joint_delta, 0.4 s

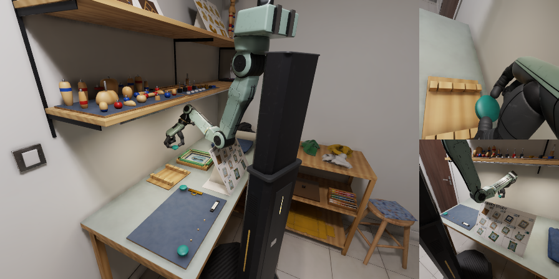R joints 0 13 99 36 -101 -66, 541 119 204, -3 -1 -100, 24 97 -2, 24, tips 22 27 129, 22 85 131, 8 54 76, -13 52 68. Torso joints 820. Base. Camera -497 704 741, 70 -60 -38, -64 -77 3

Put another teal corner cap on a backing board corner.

R557563317485627462485t501512496i501488495m500500500r500500500 B500500500
